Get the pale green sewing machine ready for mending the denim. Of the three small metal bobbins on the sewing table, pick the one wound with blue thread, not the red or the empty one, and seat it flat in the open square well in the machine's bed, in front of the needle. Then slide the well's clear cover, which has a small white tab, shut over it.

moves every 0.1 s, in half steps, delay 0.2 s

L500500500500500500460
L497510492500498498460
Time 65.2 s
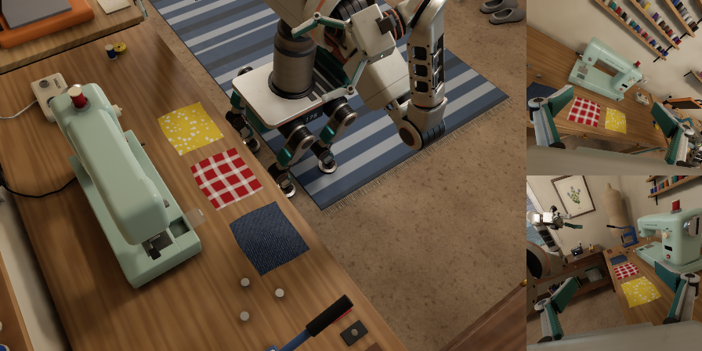C557 R437686515539512409408510462144e418743630 L526656421410536474460459582144e608713426

L492524477500496496460
L481546456501492492460
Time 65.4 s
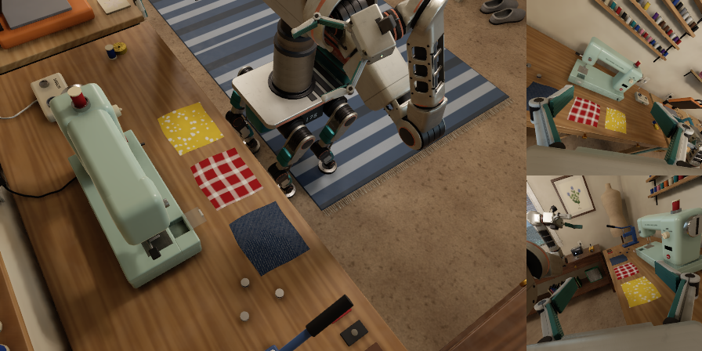C557 R437686516539512409408510462144e418743630 L526656421410536474460459582127e608713426

L475568436499488488460
L468584421499484486460
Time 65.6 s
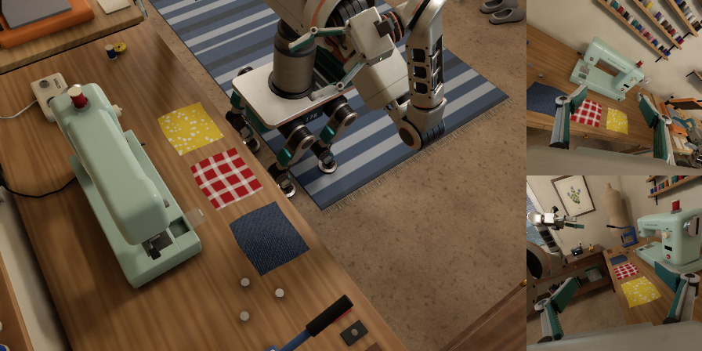C557 R437686516539512409408510462144e418743630 L525659418411538473458460581089e608715427

L467594411499480482465
L465600407500476480500
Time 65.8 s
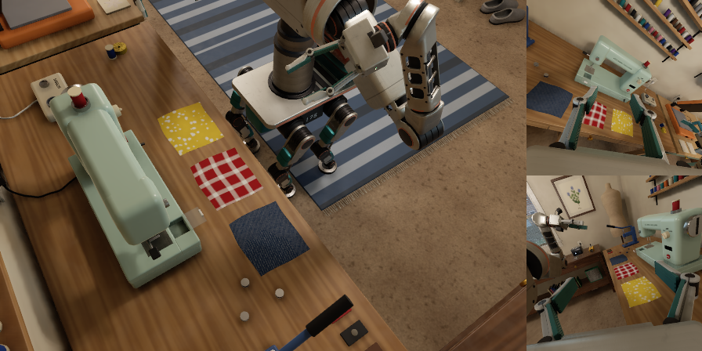C557 R437686516539512409408510462144e418743630 L522666412414541470453461580048e609717430

L465602405500476478500
L464602403500474478500
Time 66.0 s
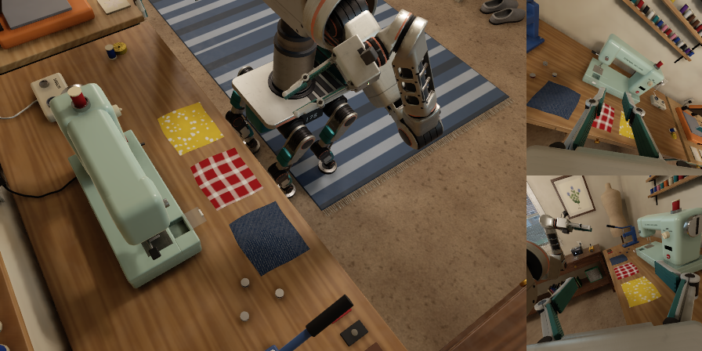C557 R437686515539512409408510462144e418742630 L519673404418546465447464577032e611719432

L464602403498474476500
L464602403498472476500
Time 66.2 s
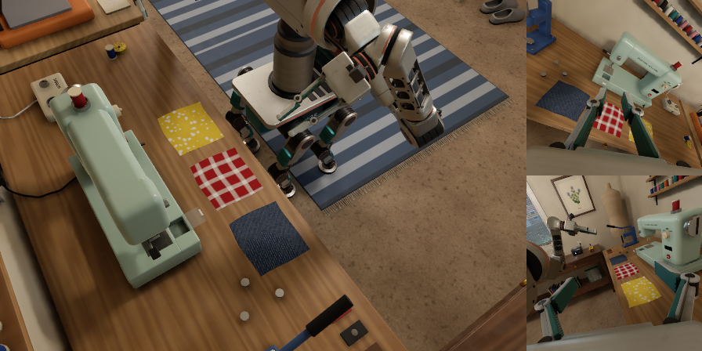C557 R437686516539512409408510462144e418742630 L516682396424551460440467573032e612719433

L465602405498472476500
L465602405498472476500
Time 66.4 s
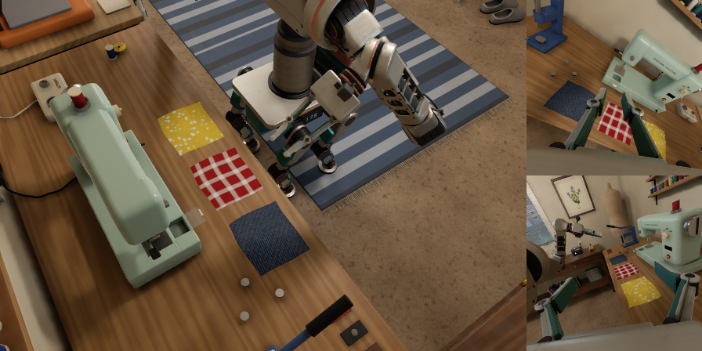C557 R437686515539512409408510462144e418742630 L513690388431555454432472568032e613717432

L465602405498472476500
L466602403498474476500
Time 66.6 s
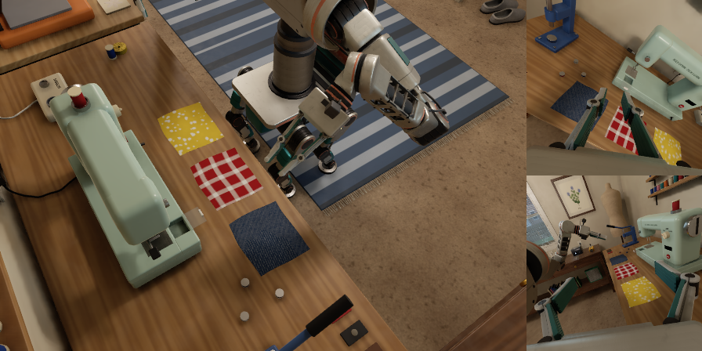C557 R437686516539512409408510462144e418742630 L510698381438560449426477563032e613714431

L464600403500474476500
L464600403500474478500
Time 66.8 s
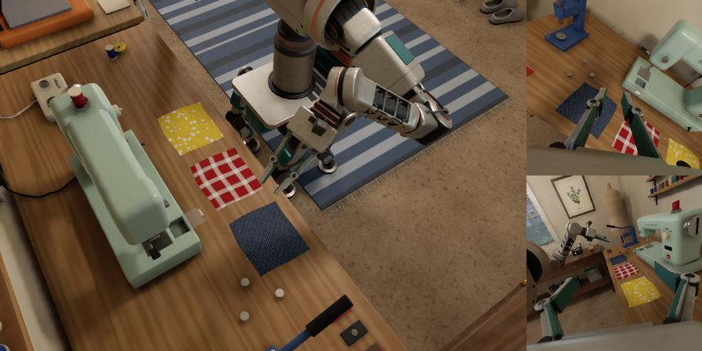C557 R437686516539512409408510462144e418742630 L507707373446564445420482557032e612709427

L463600405498476478500
L467592411497478482500
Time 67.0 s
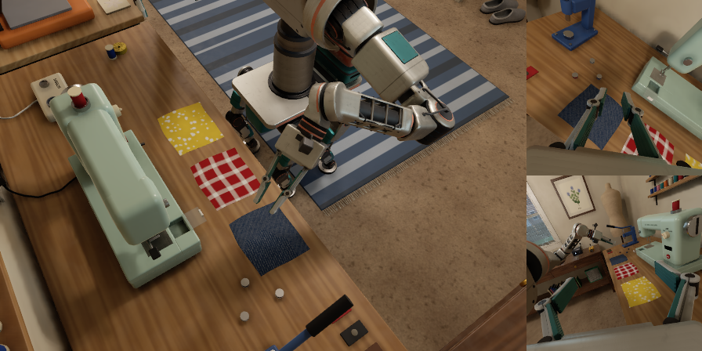C557 R437686515539512409408510462144e418742630 L504715365455567442415488551032e610702423

L474580420497482484500
L482568428499484488500e433308455
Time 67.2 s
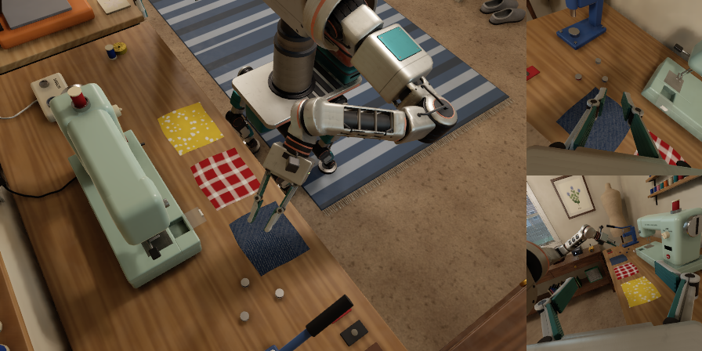C557 R437686515539512409408510462144e418743630 L501723358463570439412493546032e606692418

L485560435499488490500
L483556442500492494500
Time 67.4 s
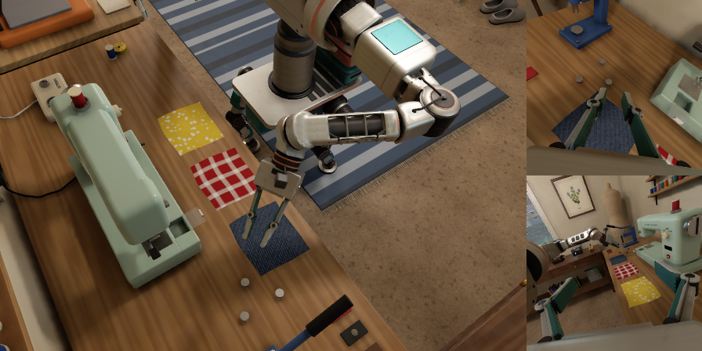C557 R437686515539512409408510462144e418743630 L499729352468571437409497542032e601677414

L480550452500496496500
L481538464
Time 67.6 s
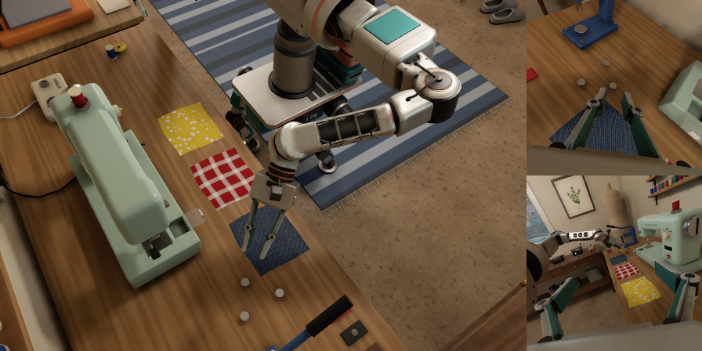C557 R437686516539512409408510462144e418743630 L498734347472571436408500539032e595665412

L486522479
hold
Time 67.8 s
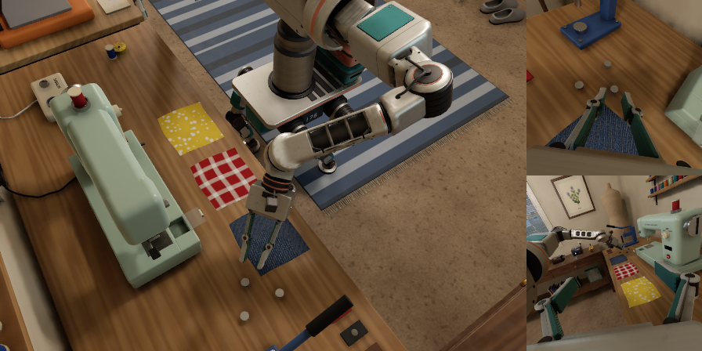C557 R437686515539512409408510462144e418743630 L497738344473572436408500538032e589661410

hold
hold
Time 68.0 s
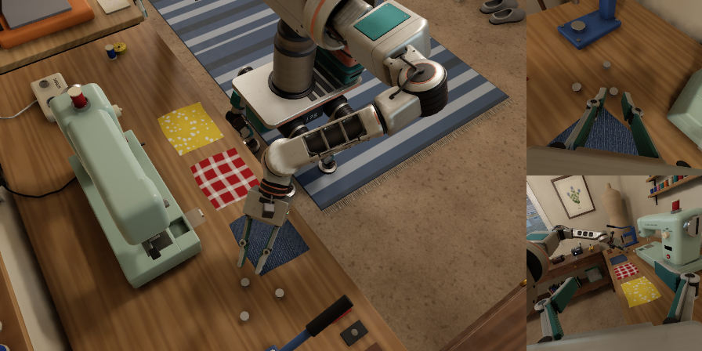C557 R437686516539512409408510462144e418743630 L496739342473572436408500538032e587661410

hold
L495512488
L490526475
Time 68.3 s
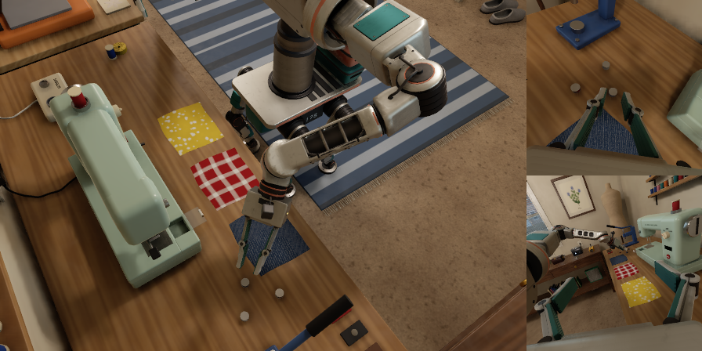C557 R437686516539512409408510462144e418743630 L496739342473572436408500539032e587661410

L485536467
L485538467
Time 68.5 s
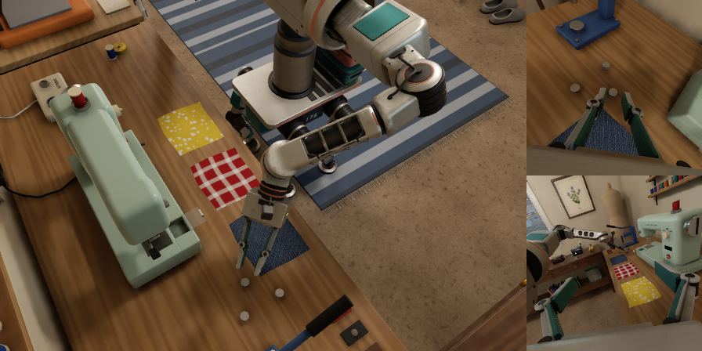C557 R437686516539512409408510462144e418743630 L495740341473572435408500538032e585660409

L488528473
L491520481
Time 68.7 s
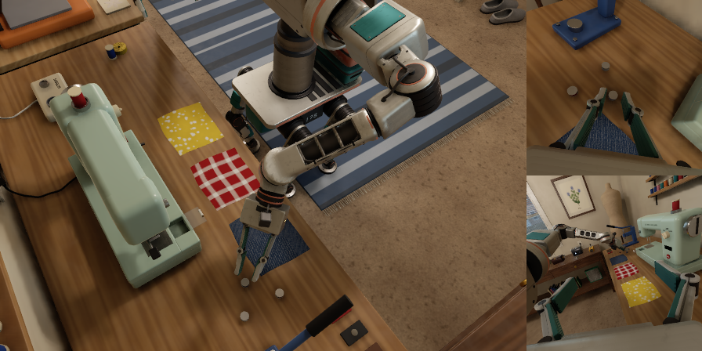C557 R437686515539512409408510462144e418743630 L494744338474572436408500538032e582660408

L495512490
hold
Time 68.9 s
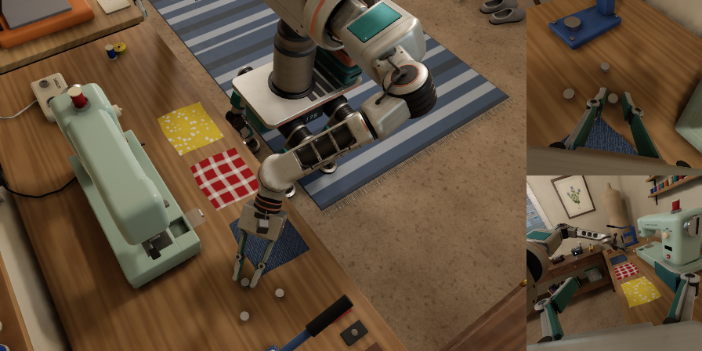C557 R437686515539512409408510462144e418743630 L493746336473572436408500538032e579660407

hold
hold
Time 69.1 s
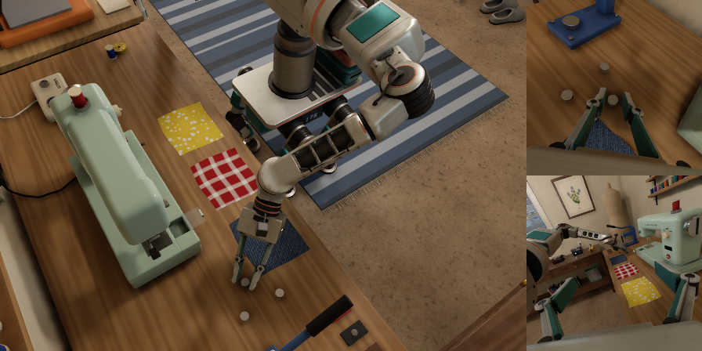C557 R437686515539512409408510462144e418743630 L493746335473572436408500538032e579660407

hold
L500500500500500500480
hold
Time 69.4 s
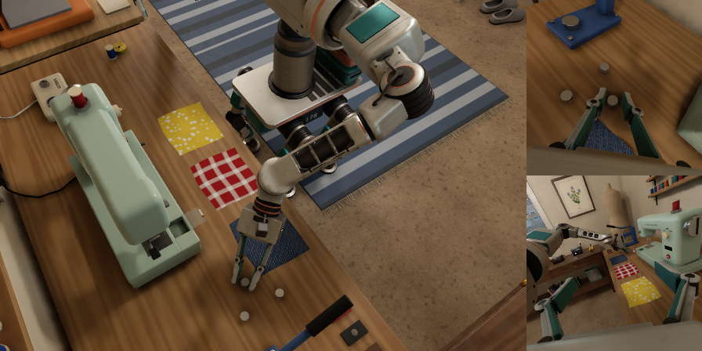C557 R437686516539512409408510462144e418743630 L493746335473572436408500539032e579660407

hold
hold
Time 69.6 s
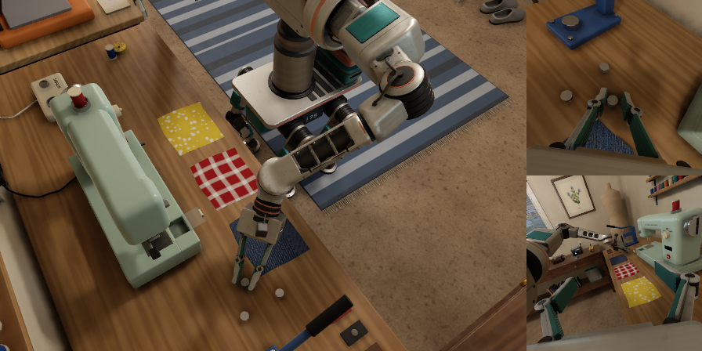C557 R437686516539512409408510462144e418743630 L493746335473572436408500539020e579660407

L498490502
L494470506
